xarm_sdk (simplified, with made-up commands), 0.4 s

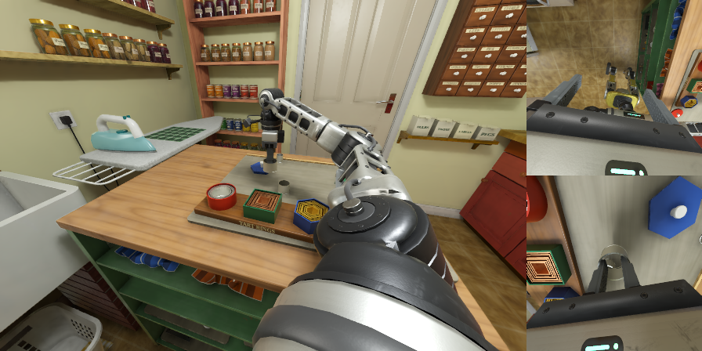R 359 -586 115, -1 1 -100, 41 -91 -1, 25. L 366 170 456, 0 0 -100, 0 -100 0, 110. Base. Head -59 30. Camera 86 -78 386, 44 -75 -49, -86 -51 0
right.set_servo_cartesian([359.1, -585.8, 115.3, -179.3, 0.1, 24.1])
right.set_gripper_position(194)
left.set_servo_cartesian([365.9, 169.6, 455.9, 179.9, -0.1, 0.1])
left.set_gripper_position(850)
base.move(0.0, 0.0, 0.0)
head.move(-59.2, 29.6)

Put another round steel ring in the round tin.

right.set_servo_cartesian([395.8, -486.3, 126.3, -179.0, -0.1, 24.0])
right.set_gripper_position(203)
left.set_servo_cartesian([366.1, 169.5, 455.9, 179.9, -0.1, 0.1])
